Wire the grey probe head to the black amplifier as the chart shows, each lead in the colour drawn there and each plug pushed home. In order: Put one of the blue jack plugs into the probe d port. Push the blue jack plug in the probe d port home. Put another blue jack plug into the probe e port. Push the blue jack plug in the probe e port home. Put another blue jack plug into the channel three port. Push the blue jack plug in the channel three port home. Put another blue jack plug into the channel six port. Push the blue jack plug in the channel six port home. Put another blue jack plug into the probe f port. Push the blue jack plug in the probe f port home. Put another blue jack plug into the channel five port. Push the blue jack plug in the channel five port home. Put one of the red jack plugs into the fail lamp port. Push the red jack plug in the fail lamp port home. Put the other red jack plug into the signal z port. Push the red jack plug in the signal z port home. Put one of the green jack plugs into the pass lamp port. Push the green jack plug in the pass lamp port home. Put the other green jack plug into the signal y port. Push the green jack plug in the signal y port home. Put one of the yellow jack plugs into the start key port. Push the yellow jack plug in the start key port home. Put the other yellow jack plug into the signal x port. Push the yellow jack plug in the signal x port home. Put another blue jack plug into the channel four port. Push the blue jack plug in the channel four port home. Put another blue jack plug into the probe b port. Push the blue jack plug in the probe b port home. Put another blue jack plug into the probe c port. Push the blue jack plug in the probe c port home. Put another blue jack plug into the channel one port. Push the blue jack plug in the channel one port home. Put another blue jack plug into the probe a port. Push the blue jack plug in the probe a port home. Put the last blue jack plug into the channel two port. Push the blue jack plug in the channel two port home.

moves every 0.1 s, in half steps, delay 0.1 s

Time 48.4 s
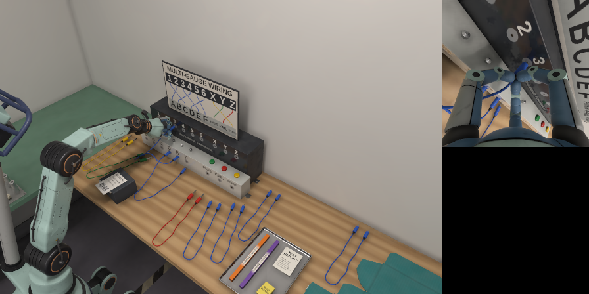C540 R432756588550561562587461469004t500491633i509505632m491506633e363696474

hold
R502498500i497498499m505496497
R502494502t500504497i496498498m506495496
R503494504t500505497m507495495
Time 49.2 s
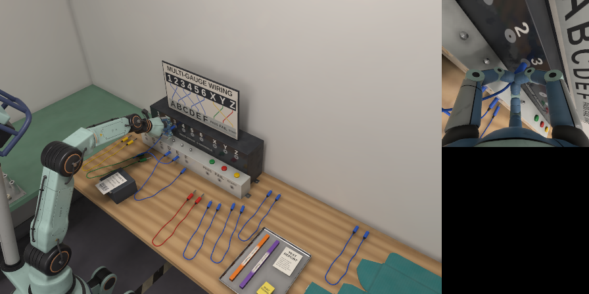C540 R433756589550561561587461469001t500491632i505503630m491505632e363697475

R511500514i493496495m511494492
R513502516t500509494m512493491
R513504516i492495495m513493491
hold
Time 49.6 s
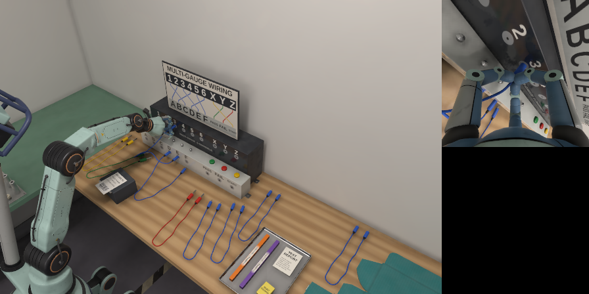C540 R434756590550562561587461469001t500490632i505503629m491505632e364698476

Rt500511493i491495493m514492489
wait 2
R503500505500500500500
R500500500i491495494m514493490
R498500498t500507495i495497496m510495493
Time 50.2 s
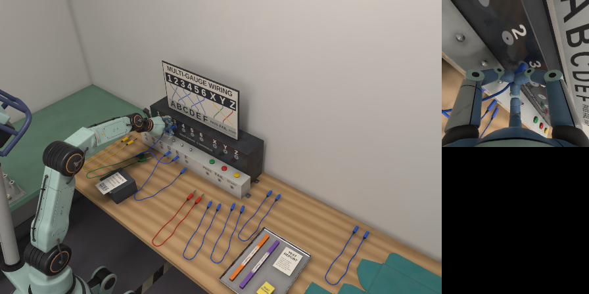C540 R434756590550562561587461469001t500491632i505503630m491505632e364697476

Rt500499498i503501500m502499497
Rt500494500i508504503m496502500
Rt500493500i509505503m495502500
Rt500494501m494503501
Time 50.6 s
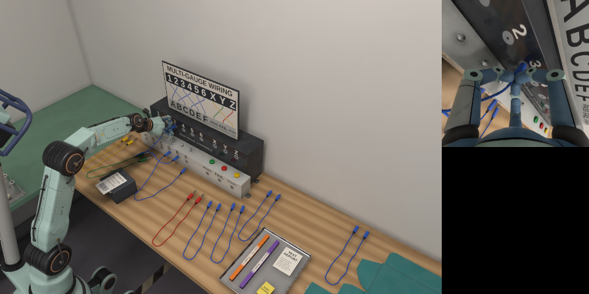C540 R433756590550561561587461469010t500486632i511506631m488507632e363697476

Rt500498500i503502501m497501500
Rm499500500
R500498498t500498500i502501500m498501500
R497494495
R491486488i502501500
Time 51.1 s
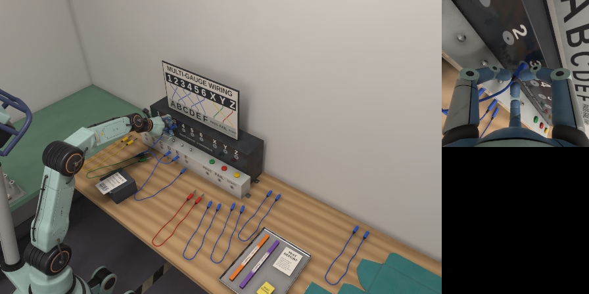C540 R433755590550561561587461469018t500483632i514508633m485508632e363697475

R483476477498500502500
R480468465496498503500
R492478442491494506500
R506498421486494511500
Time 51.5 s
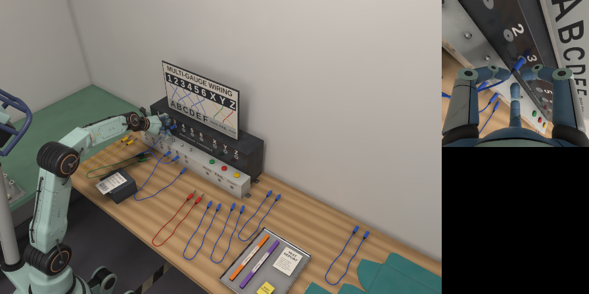C540 R430750584548563561588461471021t500482632i516509633m484509632e360693468

R517516417484492513500
R525530415482490512500
R531536416482492512500
R532538418482492512500
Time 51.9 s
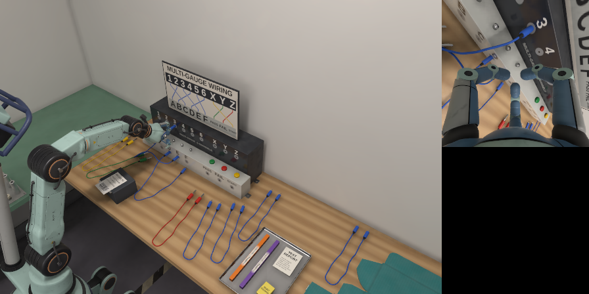C540 R434755565538574555592466481021t500482632i516509633m484509632e358690461

R531542422482492512500
R532550426480492512500
R529564453484492510500
R525576483487494507500
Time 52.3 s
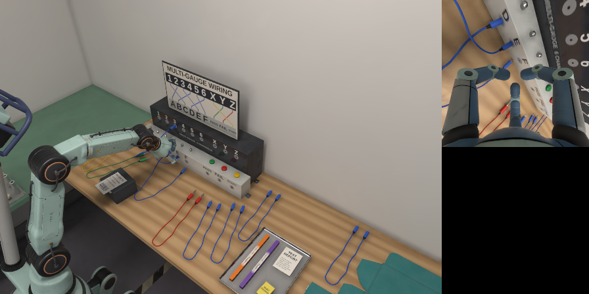C540 R441765548528583548596473491021t500482632i516509633m484509632e361691462

R519570502491498504500
R510550510494498501500
R504526507
hold
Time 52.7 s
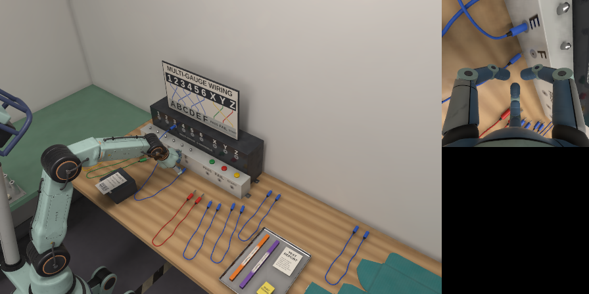C540 R444778548524587543597475495021t500482632i516509633m484509632e367694467

hold
hold
R507516513504492497500
R513532524507484496500
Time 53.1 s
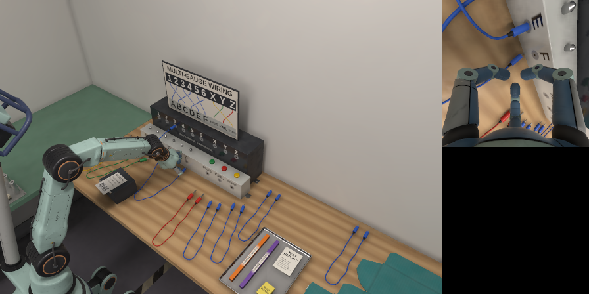C540 R444780550524586545597474497021t500482632i516509633m484509632e368695467

R516540529507482496500
R516540525507482496500
R510540516505488497500
R504536507
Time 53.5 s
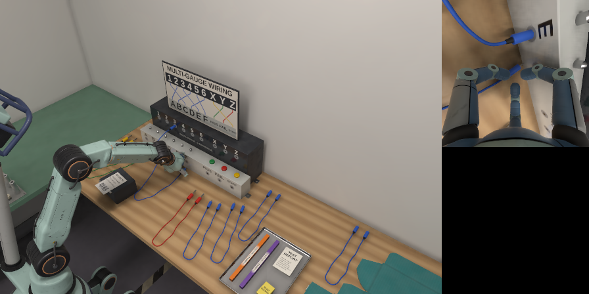C540 R447788555520583552596472507021t500482632i516509633m484509632e374699472

R498526502
R500518500t500505500i496498500m504498500
R500512500
R500506500t500505500i496498500m504498500
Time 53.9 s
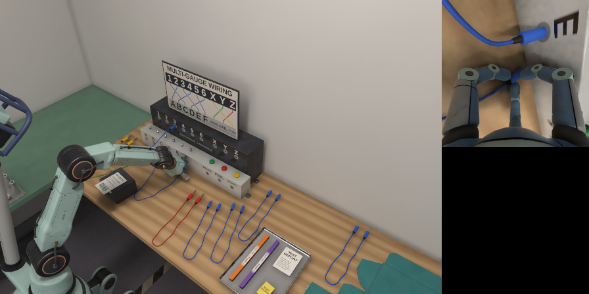C540 R447793555520583552596472507015t500485632i513508633m486508633e375700473

R500504500t500504500i495497500m504498500
Rt500501499i498499498m502498498
R500506500t500502498i496498497m504497497
R500508500m504497496
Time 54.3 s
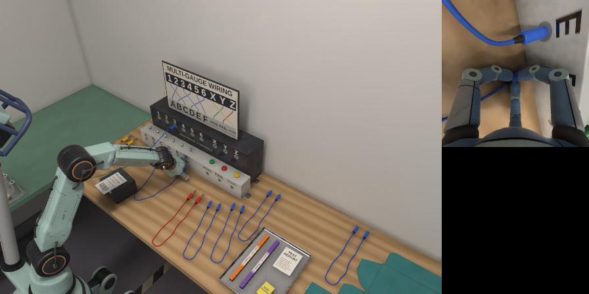C540 R447793555521583552596472507012t500486632i511507632m487508633e375700473

Rt500502498
Rt500503498m505496496
hold
Rt500504497i497498499m506495495
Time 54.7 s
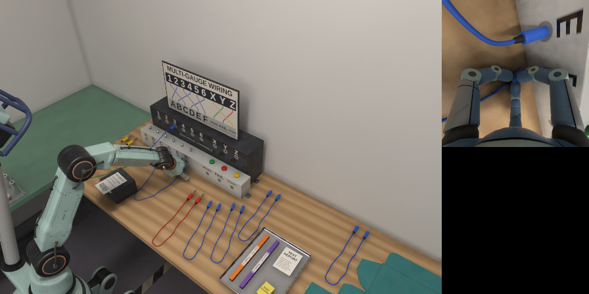C540 R447793555520583552596472507010t500487632i510506630m488508632e375700473

R500504500m507494495
R500492500t500505496i497497499m508494494
R500476498t500506496i496497499m508493493
R496466493t500506495m509493492
R494466481t500506496i498499500m508493494
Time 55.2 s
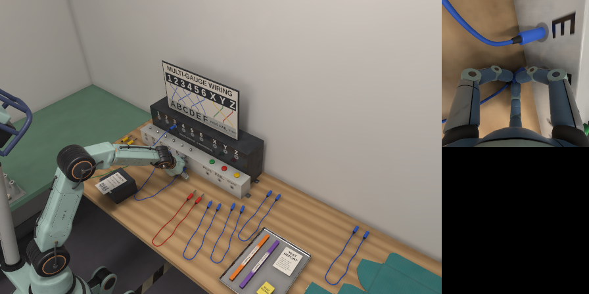C540 R447790555520583552596472507009t500487632i508504630m488508632e373699471

R492456463504498499500i499500500m508493493
R491440445508498498500
R496422440511498496500m507492493
R502414442513498495500t500506495m508492492
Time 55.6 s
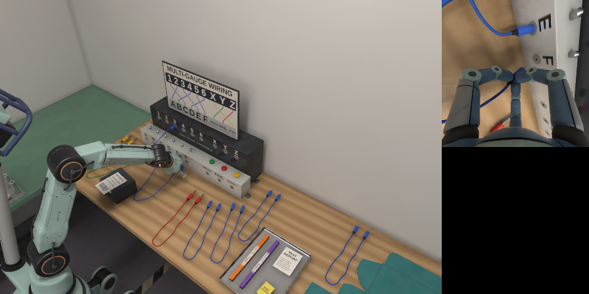C540 R445778546521580556595470507009t500487632i508504630m488508632e365692463

R507412445515496495500t500507495i497499499m509491492
R507408443515496495500t500508494i496499498m510490490
R507410445515498495500i496498498
R509416455513500495500t500509493m511489490
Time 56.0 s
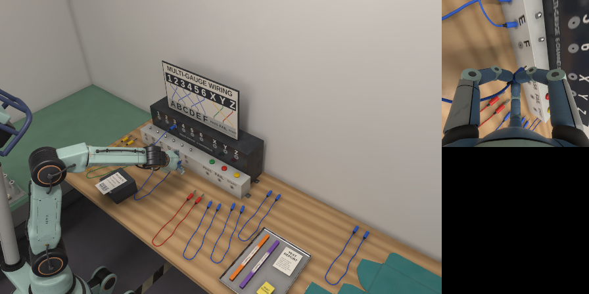C540 R447758534523572565594466505009t500487632i508504630m488508632e356688455

R521444504505510497500
R535474558496520503500
R543494591493526506500t500508494i499500500m509490491
R547500598491530504500t500507495i500501502m508490492
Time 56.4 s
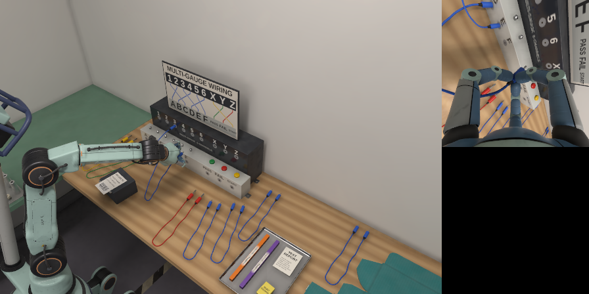C540 R452748538529571564594466496008t500487632i508504630m488507632e360690458

R545506597493530504500t500508494i499500501m509490491
R541516589495526503500t500509493i498499499m510489489
R532532565495520503500i497498498m511489489
R520540539496512503500
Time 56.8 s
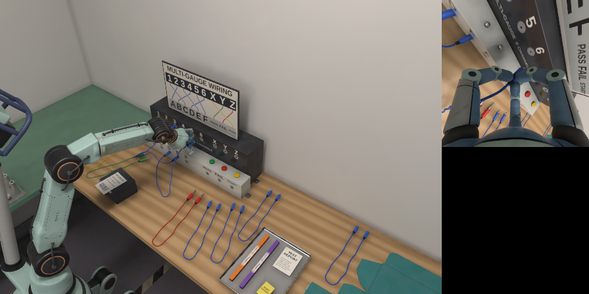C540 R462751558538576552592468479009t500487632i508505631m488507632e372697470

R510528516500506500500t500508494i499500500m509490491
Rt500506495i501501501m508491492
Rt500507495
hold
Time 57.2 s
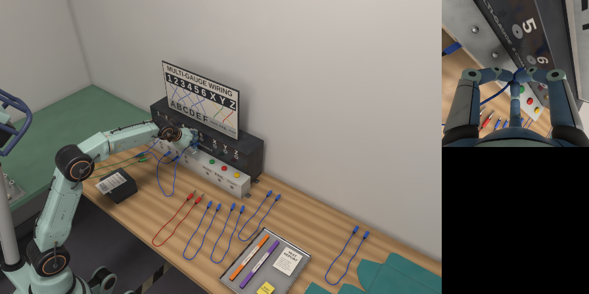C540 R464756561540577550591468475009t500487632i509505632m488506631e373699472

Rm507492494
Rt500505496i496497497m506496495
hold
Ri495496496m506497496
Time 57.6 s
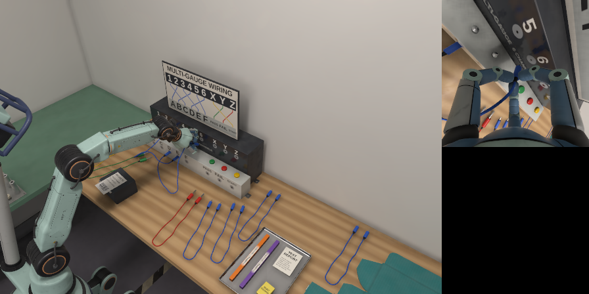C540 R464756561540577550591468475008t500489630i512507633m489503630e373699472

hold
Rt500504497m505498497
Ri494495495
hold
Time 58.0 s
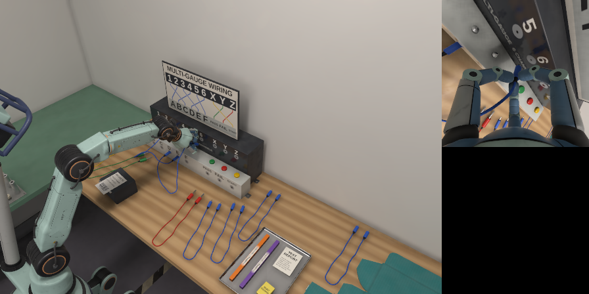C540 R464756561540577550591468475008t500489630i512507633m489503630e373699472

R494498493
R484498481m505499498
R478496474
R478496472i493494494m505500498
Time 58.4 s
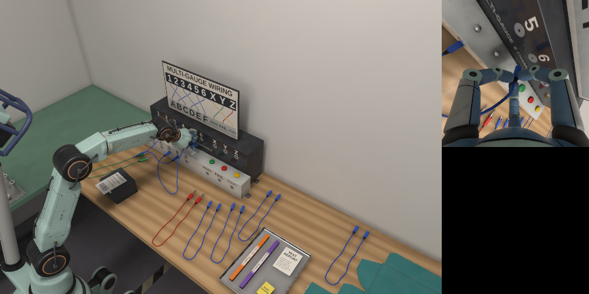C540 R462755558540577550591468475008t500489630i512507633m489503630e370696469

R474504465500498500500
R468516454504494497500
R458530437505490495500
R452540424507488494500
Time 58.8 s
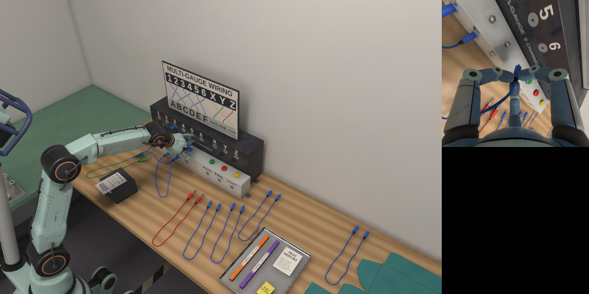C540 R455757549540575553592467477008t500489630i512507633m490504630e362691461

R454540428507488494500t500503498i492494493m504499498
R466532444505490497500t500504497i491493492m505499497
R473528459504492497500i492493493m505499498
R474526463504492497500t500503498m504500498
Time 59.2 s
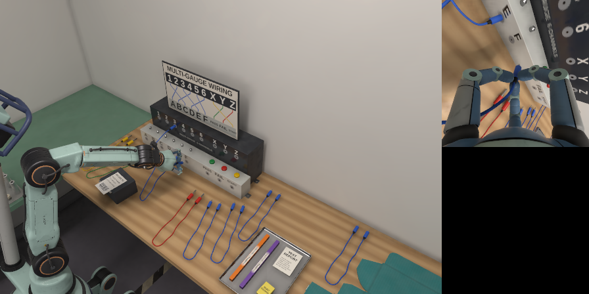C540 R446765536538570560592465483008t500488630i512506633m490505631e353687454

R479544470504492497500
R491568486504492497500i492494493
R500572500502494500500
R501556506i493497495
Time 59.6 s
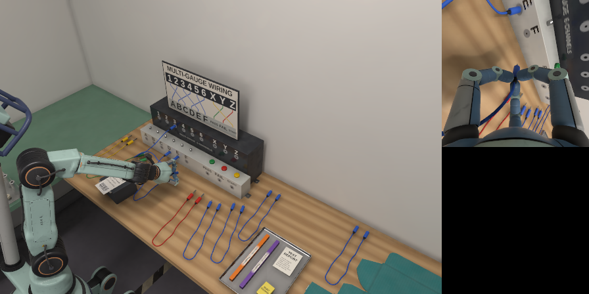C540 R443776531536568564592463487008t500488631i511504631m490506631e355688455

R501538504
R500530502
R500526502m505498497
R500526500
